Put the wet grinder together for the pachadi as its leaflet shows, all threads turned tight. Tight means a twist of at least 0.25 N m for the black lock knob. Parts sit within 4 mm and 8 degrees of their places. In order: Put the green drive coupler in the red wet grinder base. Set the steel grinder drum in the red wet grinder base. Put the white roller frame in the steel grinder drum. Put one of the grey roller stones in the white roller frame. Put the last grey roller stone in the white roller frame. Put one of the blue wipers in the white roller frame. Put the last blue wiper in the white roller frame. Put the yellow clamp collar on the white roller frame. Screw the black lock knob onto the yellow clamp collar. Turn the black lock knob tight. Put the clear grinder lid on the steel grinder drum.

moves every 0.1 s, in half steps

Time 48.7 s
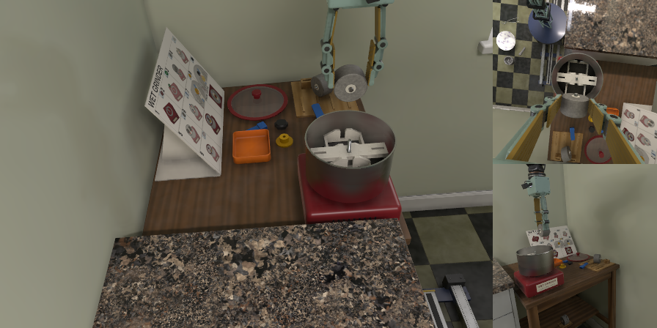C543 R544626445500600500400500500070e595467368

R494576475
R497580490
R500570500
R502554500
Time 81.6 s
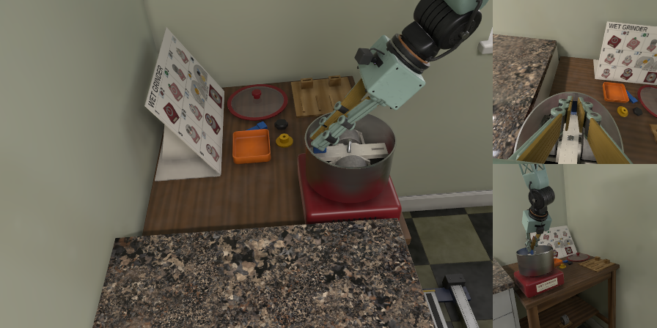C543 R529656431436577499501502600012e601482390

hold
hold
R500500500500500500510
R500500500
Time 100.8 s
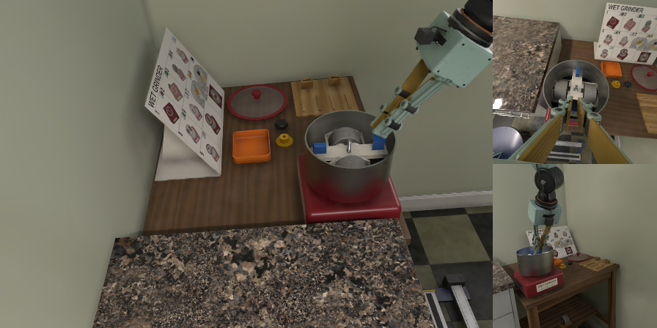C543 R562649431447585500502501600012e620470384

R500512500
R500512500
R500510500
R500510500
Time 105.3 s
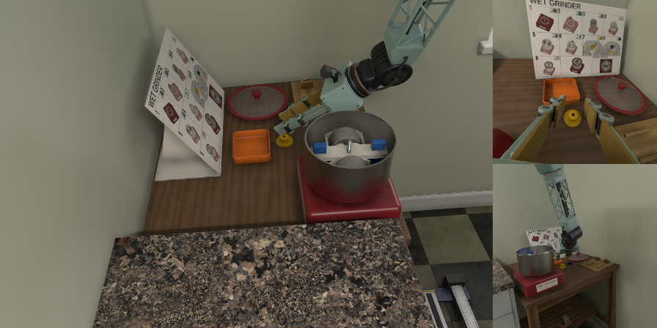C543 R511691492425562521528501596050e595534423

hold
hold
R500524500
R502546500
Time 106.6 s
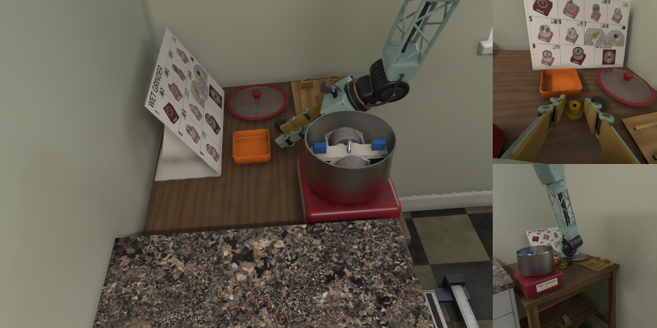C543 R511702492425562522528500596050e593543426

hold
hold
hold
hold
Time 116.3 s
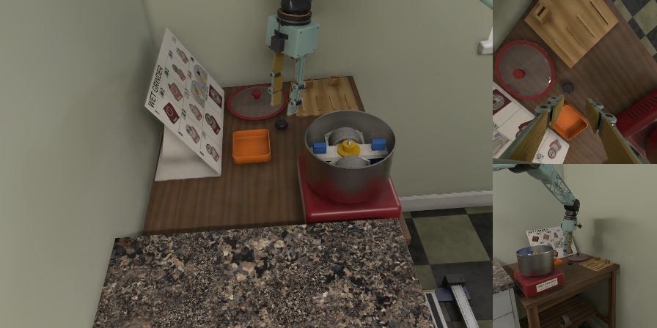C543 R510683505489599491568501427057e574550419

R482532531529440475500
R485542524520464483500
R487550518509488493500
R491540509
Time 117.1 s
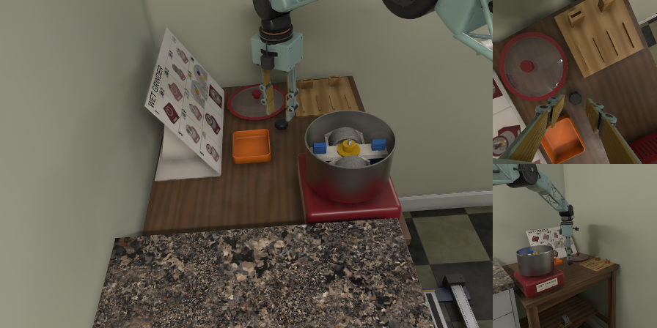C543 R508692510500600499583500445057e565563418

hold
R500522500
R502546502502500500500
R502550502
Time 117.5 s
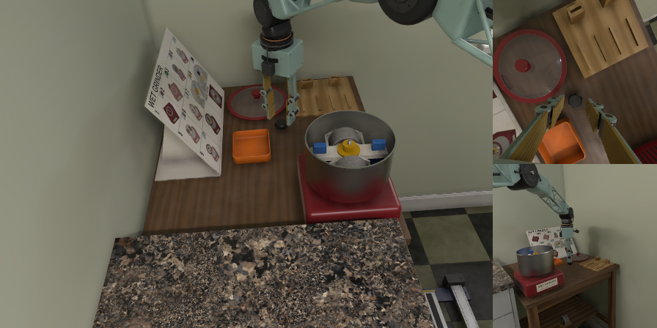C543 R508698510500600500583500445057e565566418

R500534500
R500524500
R500522500
hold
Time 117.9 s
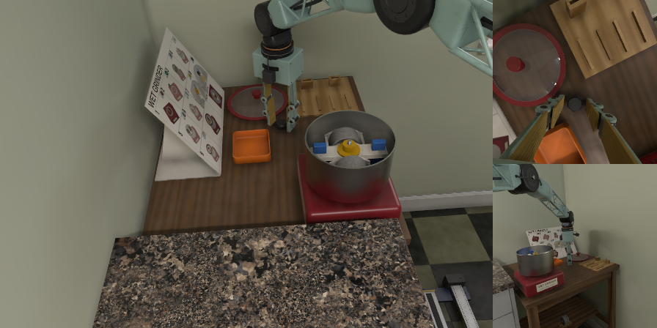C543 R508703510500600500583500445057e565570418

R500502500
hold
R500502500500500500468
hold
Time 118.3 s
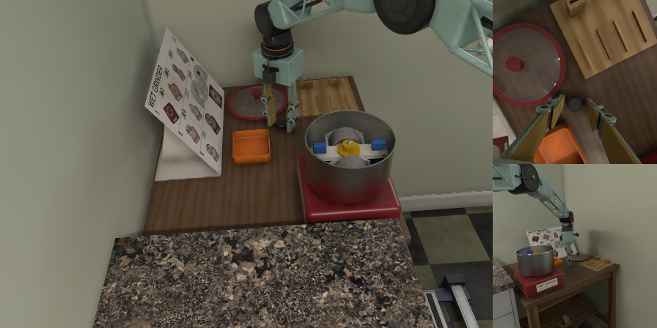C543 R508703510500600500583500445050e565570418

hold
hold
hold
hold
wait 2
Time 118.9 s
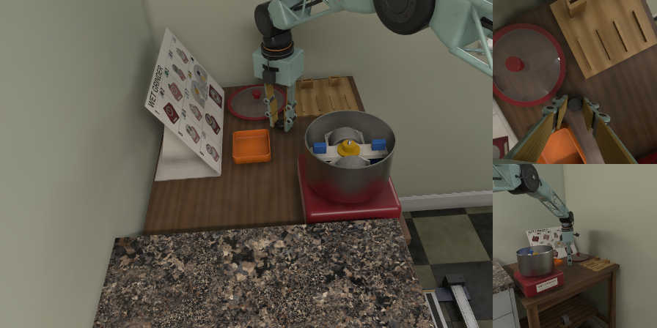C543 R508704510500600500583500445038e565570418

R500464500
R500428500
R500394500
R500394498
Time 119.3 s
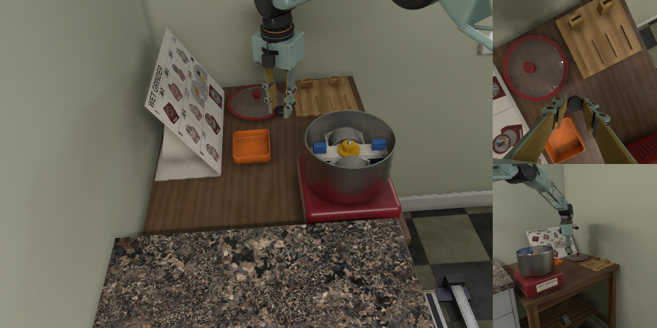C543 R508688510499600502583502445038e566559417

R503392491
R508392483
R515402465498494498500
R524414446498490498500
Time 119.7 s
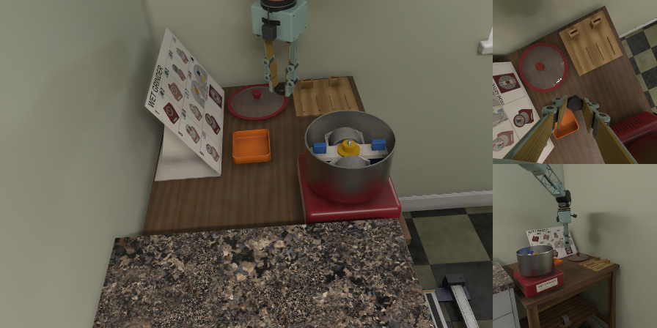C543 R510666505499600502585502447038e568540412

R531432427498484498500
R538446413496480499500
R541458407495478497500
R544462402493478497500
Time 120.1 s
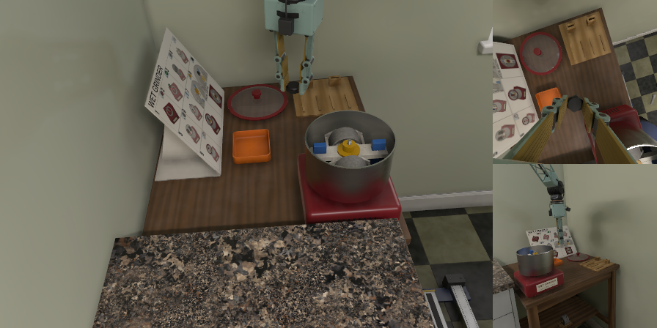C543 R518655487498600503592503460038e574512400

R544464402493478497500
R544466402493480497500
R542464403493480497500
R540466403493480497500
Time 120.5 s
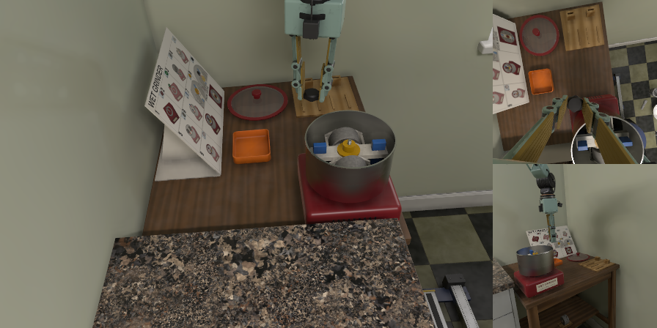C543 R528647466498600503597503475038e580492388

R542466403493480497500
R542466403495478497500
R542466403495478497500
R542472403493478495500
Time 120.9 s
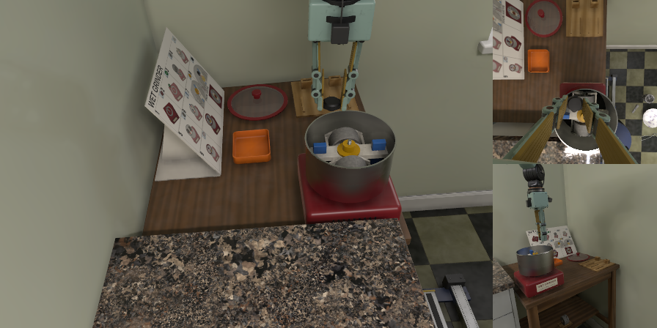C543 R537640445498600502600502491038e586476374

R541496411493480495500
R535524422493482497500
R523550448
R510560474
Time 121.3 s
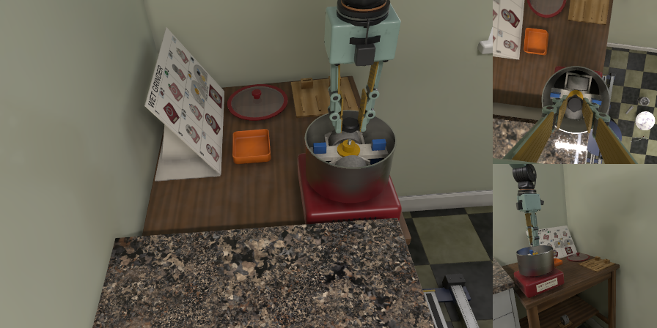C543 R544646431499600501600501501038e588470368

R503544493
hold
hold
hold
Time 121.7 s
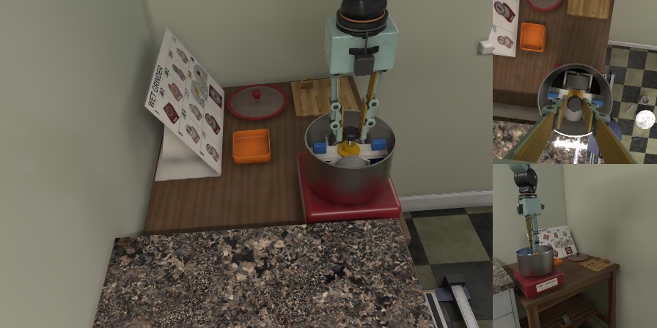C543 R544650431499600499600501501038e587473371

hold
hold
R500502500
R500506502
R500508502
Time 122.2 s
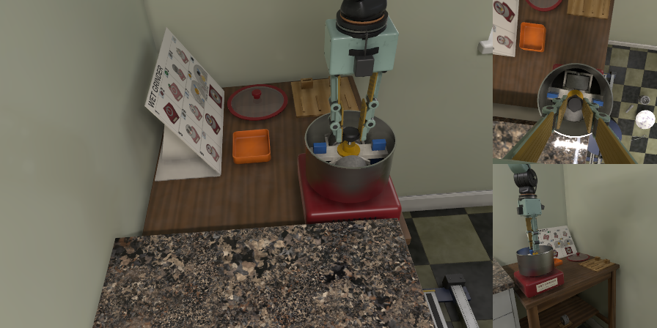C543 R544650431499600499600501501038e586473371

R500510502
R500510500
R500510500
R500508500
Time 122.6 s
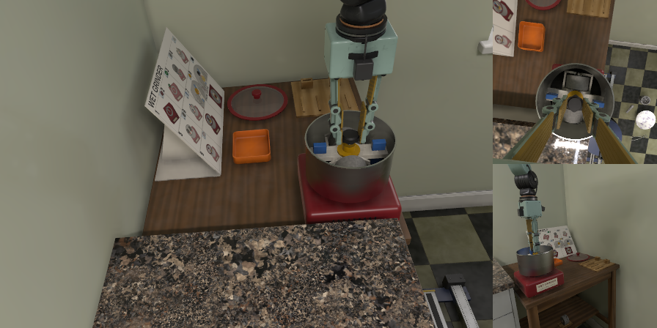C543 R544653431500600499600500500038e586474372

hold
R500500500
hold
hold
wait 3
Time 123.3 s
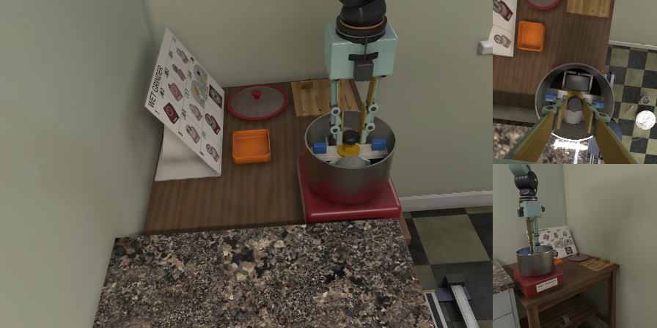C543 R544653431500600499600500500038e586475373

R498500500500534500500
R498500498500568500500
R498500500500580500500
R500500500500582500500
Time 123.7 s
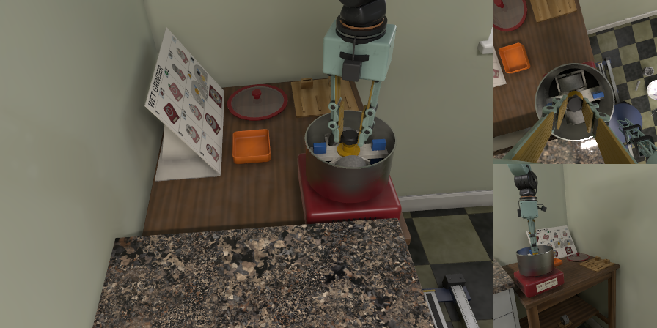C543 R544653431500600500589500455038e586475372

R500500500500582500500
R498500500500582500500
R498500498500580500500
R500500500500580500500
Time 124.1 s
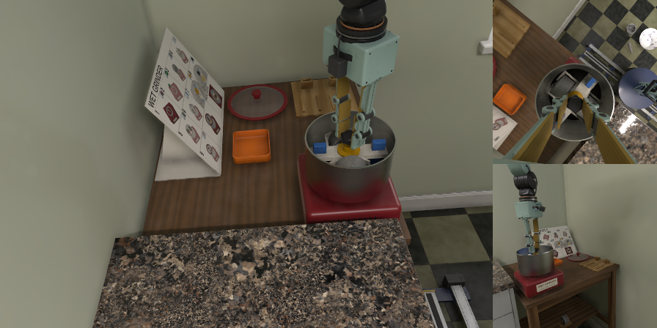C543 R544653431500600500546500411038e586474372

R500500500498582500500
R500500500498582500500
R500500498498580498500
R500500498498580498500
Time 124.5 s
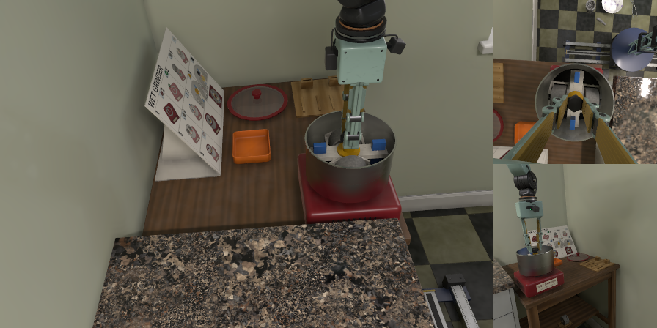C543 R544653431500600500486500401038e585474372

R500500498498582500500
R500500498498582500500
R500500498498582500500
R500500498498580500500
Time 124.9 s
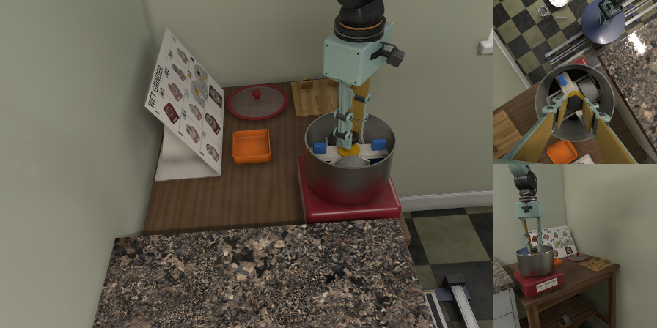C543 R544653431500600500431500428038e585475372

R500500498498580500500
R500500498498582500500
R500500498498582500500
R500500498498582500500
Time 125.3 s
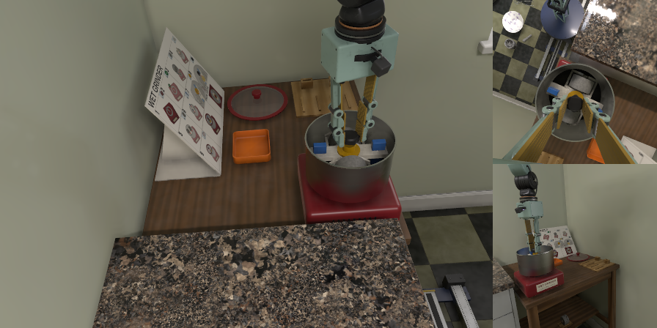C543 R544653431500600499402500481038e585475373

R500500498498582500500
R500500498500580500500
R498500498500580500500
R498500498498582500500
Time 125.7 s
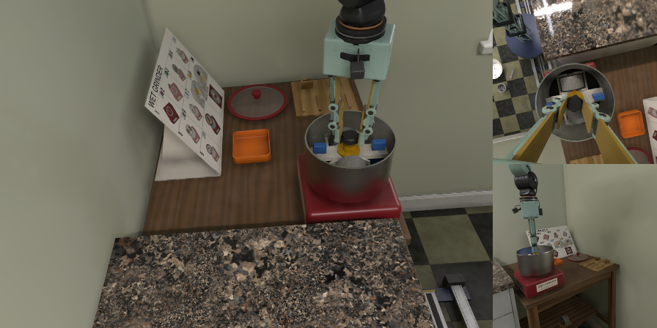C543 R544653431500600499409500541038e585475373

R498500498498582500500
R498500498498582500500
R498500498500580500500
R498500498498580500500
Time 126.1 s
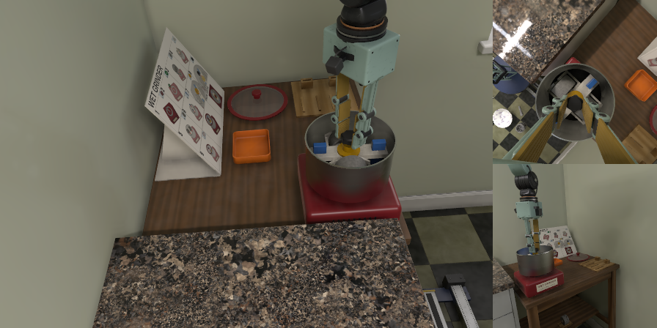C543 R544653431499600500450500586038e586475373

R498500498498582500500
R498500498498582500500
R498500498498582500500
R498500498498580500500
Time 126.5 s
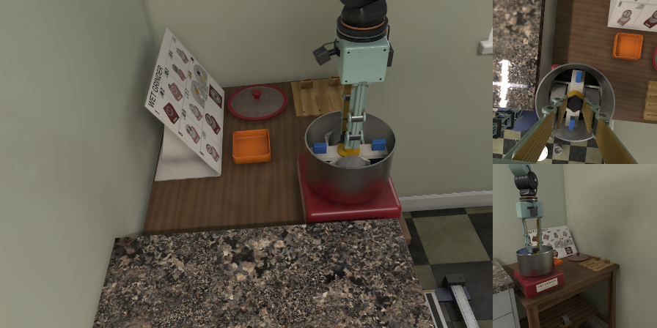C543 R544653431499600500509500600038e586474373

R498500498498580500500
R498500498498582500500
R498500498498576500500
R498500498498546500500
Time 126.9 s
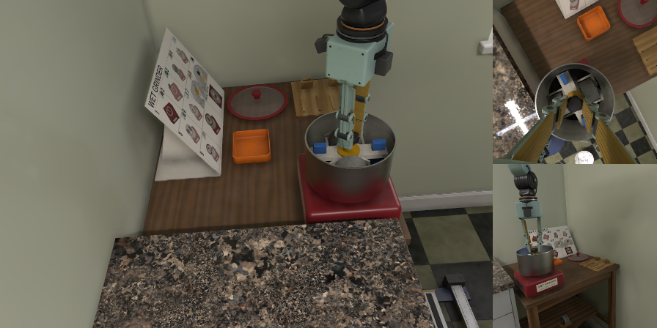C543 R544653431500600500561500579038e586474372

R498500498498516500500
hold
hold
R500500500
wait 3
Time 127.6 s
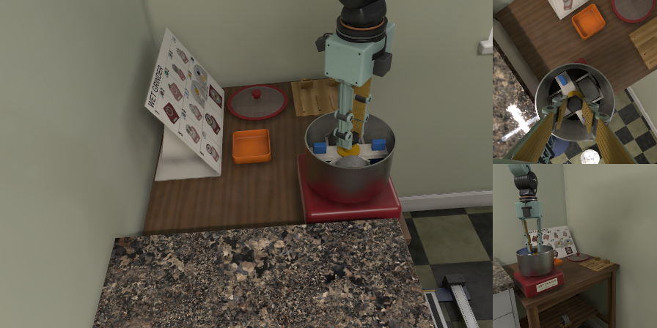C543 R544653431500600500564500577038e586475372

R500500500500500500510
R500500500500500500509
hold
hold
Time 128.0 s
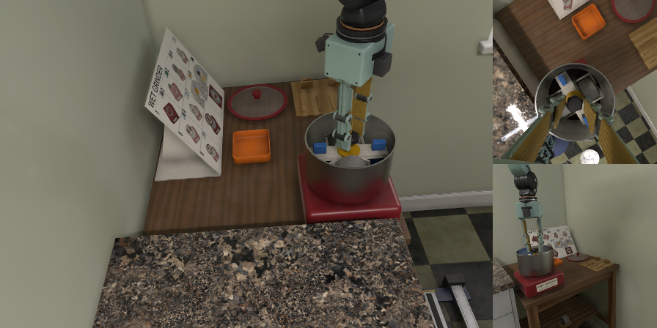C543 R544653431500600500564500577048e586474372

R500500500500498500500
R500500500500478500500
R498500498498450502500
R498500498498436502500
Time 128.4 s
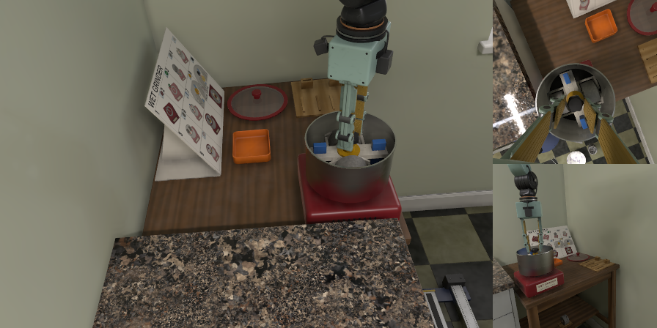C543 R544653431499600499543501590048e586475373

R500500500500428500500
R500500500500424500500
R500500500500422500500
R500500500500420500500
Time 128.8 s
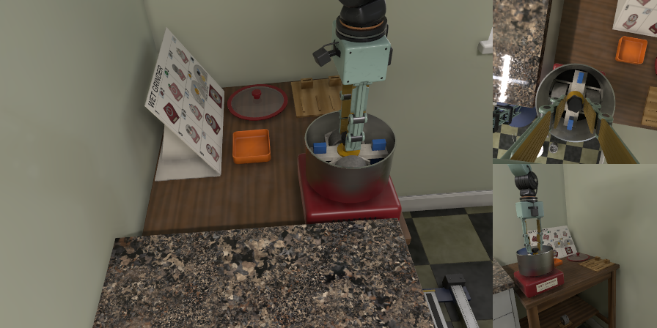C543 R544653431499600499487501599048e586475373

R500500500500420502500
R500500500500420502500
R500500500500420500500
R500500500500420500500
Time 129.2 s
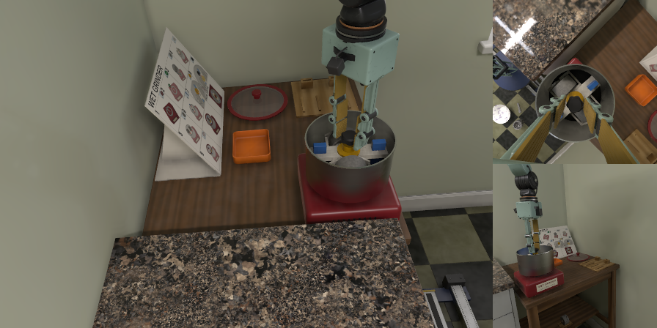C543 R544653431500600499432501574048e586475373

R500500500500420500500
R500500500500420500500
R500500500500418502500
R500500500500416502500
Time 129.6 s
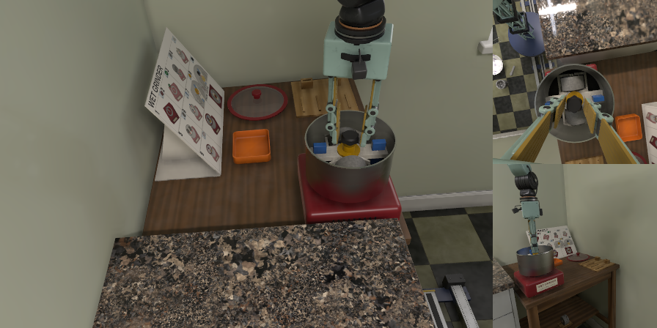C543 R544653431500600499402500520048e585475373

R502500500500418500500
R498500500502418500500
R500502500502418500500
R502500500500418500500
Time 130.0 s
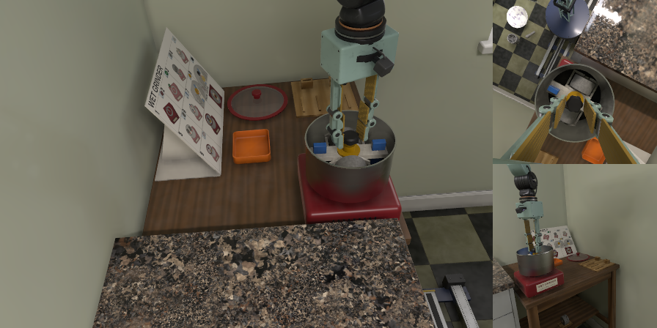C543 R544653431500600499409500459048e585475373

R500500500500418500500
R500500500500420500500
R500498500500422502500
R498500500500420502500
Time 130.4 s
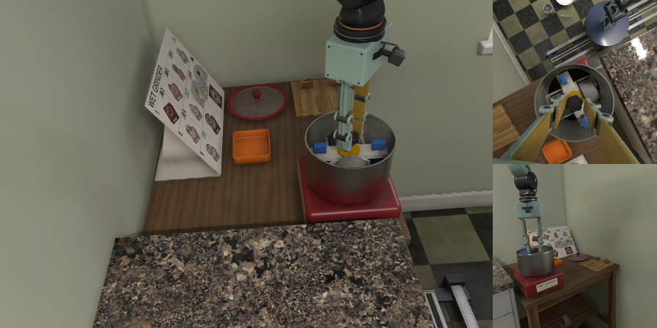C543 R544653431500600500449500414048e585475372

R500500500500420500500
R500500500500420500500
R500500500500420500500
R500500500500422500500
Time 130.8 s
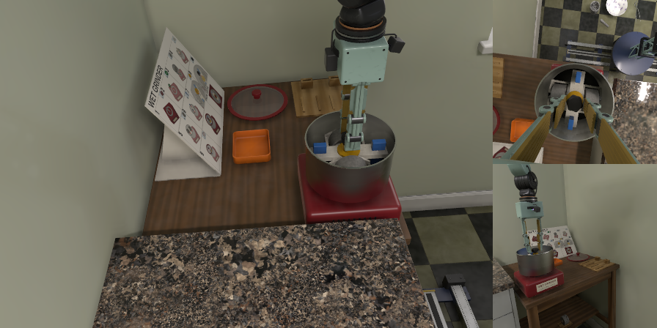C543 R544653431500600499508499400048e585475373

R500500500500422500500
R500500500500420500500
R500500500500420502500
R500500500500422502500
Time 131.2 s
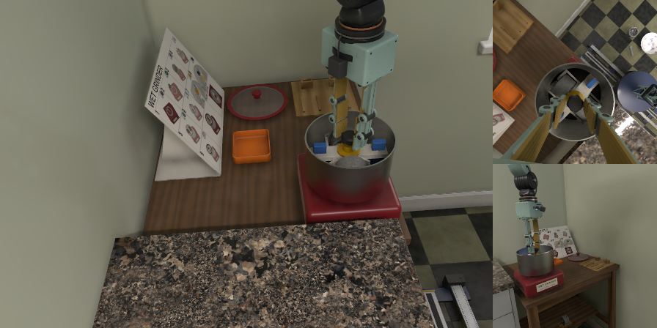C543 R544653431500600500563500422048e585475373

R502500500500422500500
R500500500500420500500
R498500500500420502500
R500500500500420502500
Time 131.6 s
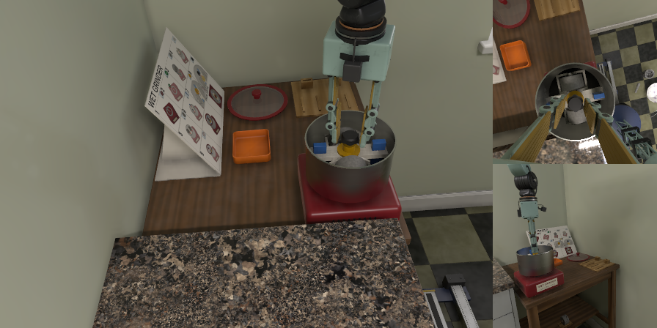C543 R544653431499600499596500472048e585475373

R500500500502420500500
R500500500502422500500
R500500500500422500500
R500500502500448500500
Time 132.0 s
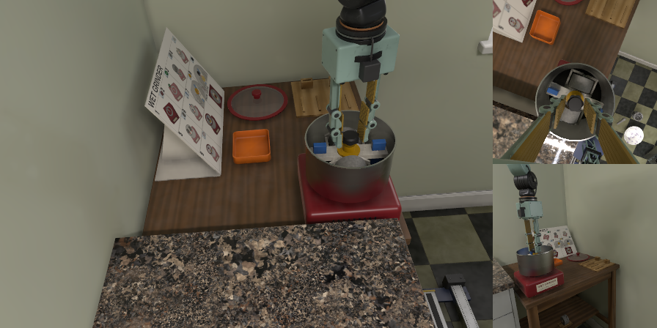C543 R544653431500600500596500529048e585475372

R500500500500480500500
R500500500
R500500500500500502477
hold
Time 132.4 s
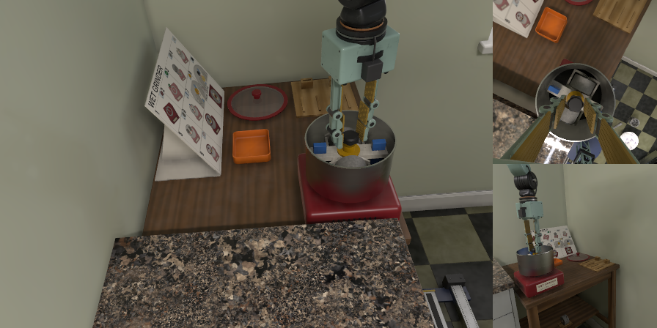C543 R544653431499600500594501533047e586475372

hold
hold
hold
hold
R498500500500504500500
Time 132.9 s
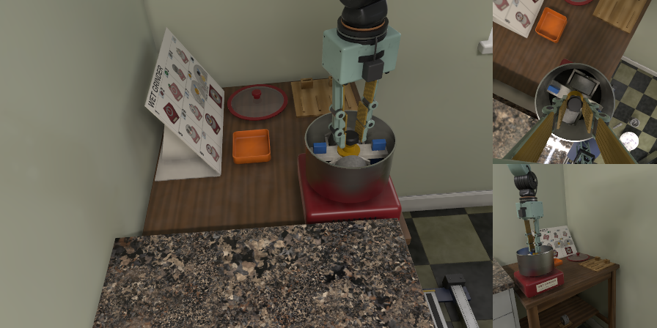C543 R544653431499600500594501533038e586474372

R498500500500528500500
R498500500500560500500
R498500500498576498500
R498500500498580498500
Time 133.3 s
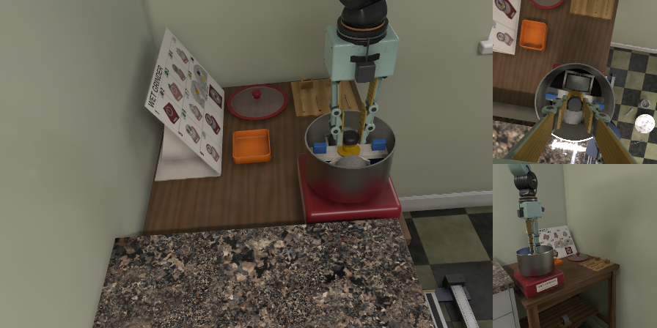C543 R544653431499600500600501497038e586475373

R498500500500582498500
R498500500502582498500
R498500500500580498500
R498500500498580500500
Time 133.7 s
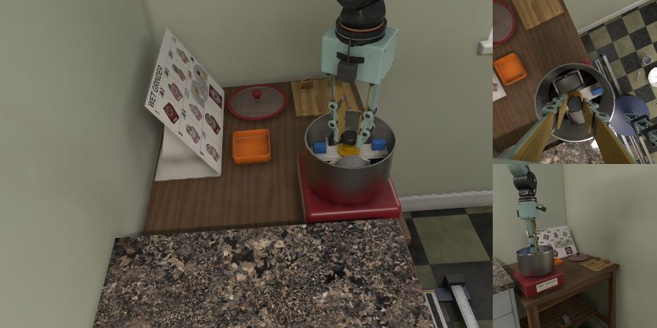C543 R544653431500600501581500441038e585475372

R500500500498582500500
R500500500500582500500
R500500500500580500500
R500500498498580500500
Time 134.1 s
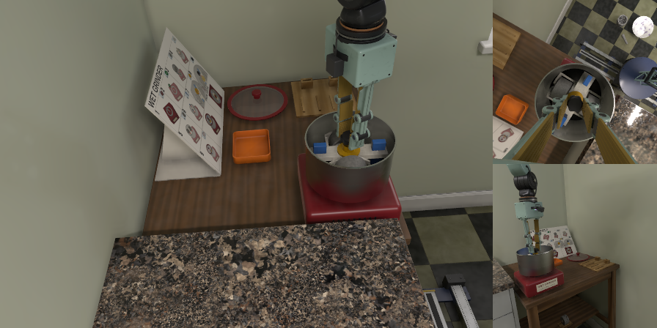C543 R544653431500600500531500405038e585475372

R500500498498578498500
R500500498498580498500
R500500498498580500500
R500500498498580500500
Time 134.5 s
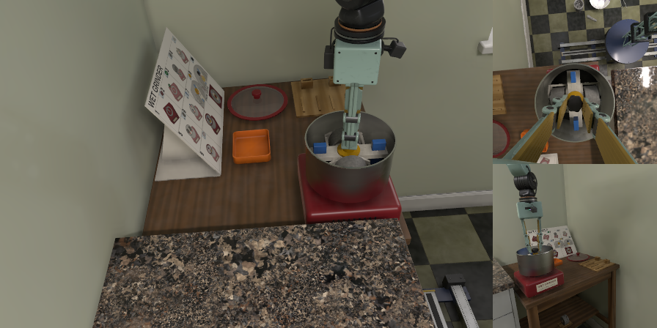C543 R544653431500600500472500404038e585475372

R500500498498580500500
R500500498498578500500
R500500498498580500500
R500500498498582500500
